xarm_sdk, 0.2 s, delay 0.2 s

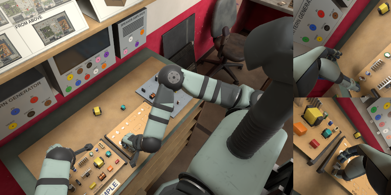R 394 77 48, 2 0 -100, 100 -4 2, 27, tips 12 19 105, 20 58 106, 6 58 106, -8 34 50. L 508 302 157, 0 0 -100, -100 0 0, 81, tips 13 10 103, 18 -89 104, 3 -89 105, -11 -90 102. Base. Camera 93 338 904, 40 -49 -78, -75 -66 3
right.set_servo_cartesian([394.1, 76.6, 48.0, 178.7, -0.3, 87.8])
right.set_gripper_position(280)
right.move_thumb(12.0, 18.7, 104.5)
right.move_index(20.4, 57.6, 105.6)
right.move_middle(5.8, 58.1, 105.6)
right.move_ring(-8.5, 34.3, 50.2)
left.set_servo_cartesian([508.0, 302.0, 156.6, 179.9, 0.0, -90.0])
left.set_gripper_position(850)
left.move_thumb(12.6, 10.3, 103.3)
left.move_index(17.8, -89.0, 104.3)
left.move_middle(3.4, -89.5, 105.3)
left.move_ring(-10.6, -90.1, 102.1)
base.move(0.0, 0.0, 0.0)

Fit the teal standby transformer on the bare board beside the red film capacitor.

right.set_servo_cartesian([404.0, 69.0, 67.5, 178.8, -0.3, 88.3])
right.set_gripper_position(382)
right.move_thumb(13.0, 15.2, 104.5)
right.move_index(20.3, 63.3, 105.5)
right.move_middle(5.8, 63.8, 105.5)
right.move_ring(-8.5, 34.3, 55.2)
left.set_servo_cartesian([508.0, 301.9, 156.6, 179.9, 0.0, -90.0])
base.move(-0.2, 0.0, 0.0)
